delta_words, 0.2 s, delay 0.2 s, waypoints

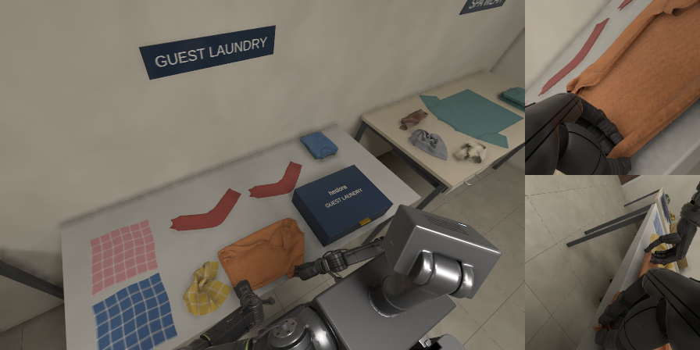R 227 1106 347, -21 91 36, -87 -1 -49, 5, tips 13 29 105, 17 45 106, 3 49 105, -10 46 102, -23 50 92. L -17 1102 265, -2 100 5, 41 5 -91, 12, tips 13 -27 104, 18 -52 105, 3 -51 105, -11 -50 102, -23 -51 91. Base. Camera 1116, 4 77 64, 100 -5 0

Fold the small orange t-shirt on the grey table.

R right 1 down 2 away 2 tipaway 0 close 5t500508500i500493498m500493501r500493500l500492500 L left 1 away 4 tipnear 1 close 11t500494500i500506500m500506501r500509500l500506500 B500500499
